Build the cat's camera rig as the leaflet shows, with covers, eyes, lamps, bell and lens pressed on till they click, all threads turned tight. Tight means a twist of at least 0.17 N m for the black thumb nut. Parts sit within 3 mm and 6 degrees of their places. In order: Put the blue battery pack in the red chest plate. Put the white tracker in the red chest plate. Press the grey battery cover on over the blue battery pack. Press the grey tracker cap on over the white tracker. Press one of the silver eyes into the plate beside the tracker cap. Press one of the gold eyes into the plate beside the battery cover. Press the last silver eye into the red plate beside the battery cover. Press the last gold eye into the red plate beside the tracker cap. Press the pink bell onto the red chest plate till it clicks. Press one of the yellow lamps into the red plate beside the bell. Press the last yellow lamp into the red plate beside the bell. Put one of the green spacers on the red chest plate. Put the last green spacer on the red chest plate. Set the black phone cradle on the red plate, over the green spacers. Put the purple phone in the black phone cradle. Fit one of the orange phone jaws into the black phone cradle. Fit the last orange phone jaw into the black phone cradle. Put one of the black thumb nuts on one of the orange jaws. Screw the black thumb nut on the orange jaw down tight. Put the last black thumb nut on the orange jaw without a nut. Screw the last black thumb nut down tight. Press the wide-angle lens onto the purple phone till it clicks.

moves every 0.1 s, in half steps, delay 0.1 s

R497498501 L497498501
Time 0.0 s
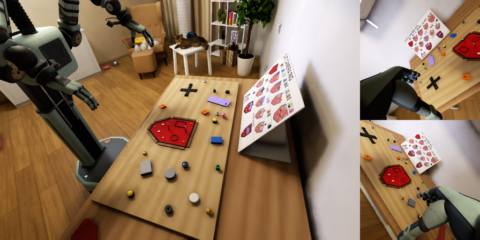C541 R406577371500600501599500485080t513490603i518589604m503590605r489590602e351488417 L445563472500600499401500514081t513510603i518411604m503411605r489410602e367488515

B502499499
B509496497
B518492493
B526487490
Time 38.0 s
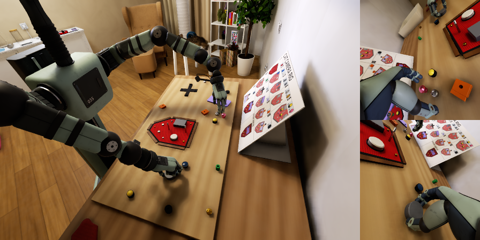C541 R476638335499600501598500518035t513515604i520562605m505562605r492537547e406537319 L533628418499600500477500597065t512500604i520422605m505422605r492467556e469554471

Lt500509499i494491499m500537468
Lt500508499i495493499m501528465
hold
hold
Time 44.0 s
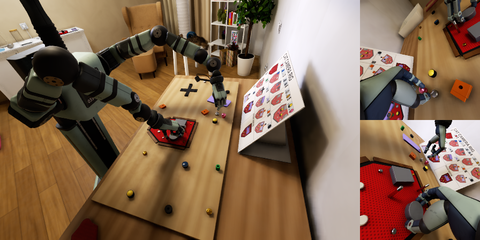C541 R479637381502600501598498518046t512509604i520567605m505567605r492536548e422532348 L533628418499600500477500597005t512473604i513448605m505464562r492466555e468554471

R498494499i500501500m501501500r500499505 L496500499
R498480499t501501500r500499504 L496512499499496497500
R493464495500498500500 L499524497499494497500
R478460474500488500500 L498528499500494500500
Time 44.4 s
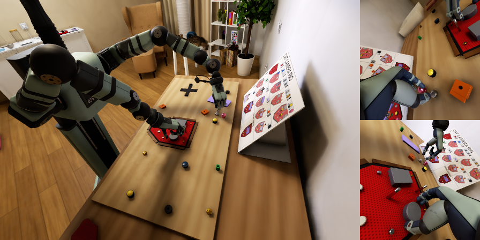C541 R479634381502600501598498518048t512508604i520570605m506570605r492534554e421531348 L533631418500600499475501597005t512473604i513448605m505464562r492466555e469554471

R463464453499478502500e453480434 L496526499
R451474438499472502500 L497520497
R447480432500468500500 L497512497t500499500
R447484434499466502500 Lt500496500i500503500
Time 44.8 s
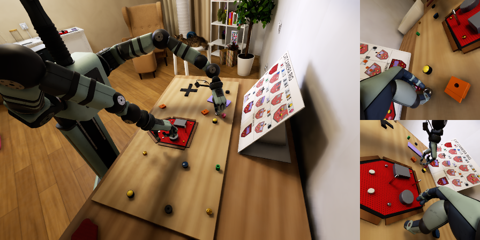C541 R470628370501600501594499535048t513509604i520570605m506570605r492534555e411526336 L533636417500600499473501596005t512473604i513448605m505464562r492466555e469558470

R450488437499468502500
R454492443499470502500 Lt500496500i500503500
R460496450499474502500 Lt500496500i500503500
R470500462500482500500 Lt500496500i500504500
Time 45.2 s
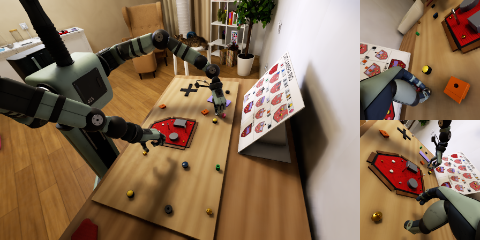C541 R460625357500600501583500556048t513509604i520570605m506570605r492534555e398526321 L533636417500600499473501596000t512470604i513450605m505464562r492466555e470558470

R480502475500488500500 Lt500499500i500501500
Lt501494498i501506498m500500499r500500499
Lt501491497i501508497m500500497r500500497
hold
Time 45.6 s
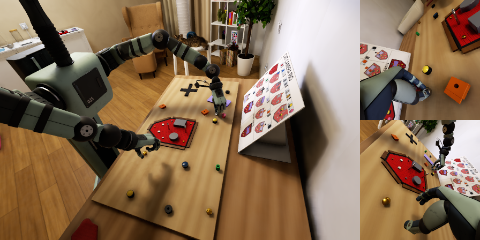C541 R457626352500600501578499562048t513509604i520570605m506570605r492534555e392527317 L533636417500600499473501596000t513467604i514453605m505464562r492466555e470558470

R497500501 Lm500500497
L497500501m500500497r500500498
L492488499500496500500r500500498
L483472493500492500500i501506498m500500497r500500498
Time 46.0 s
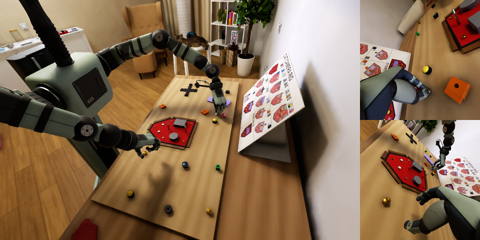C541 R456626352500600501578500562048t513509604i520570605m506570605r492534555e393527317 L533636417500600499473501596000t513466604i514453605m505463558r492466552e470558470

L462458483501484498500
L438454471500476500500m500500497r500499498e477434519
L417454461500466500500
L401458452500458500500
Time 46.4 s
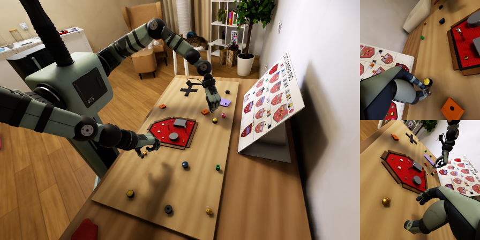C541 R456626352500600501578500562048t513509604i520570605m506570605r492534555e393527317 L523628412500600499459501591000t513466604i514454605m505463555r492466549e466547473

L390466446500454500500
L387474443500452500500m500499499r500499499
L385482442500452500500
L385490444500452500500
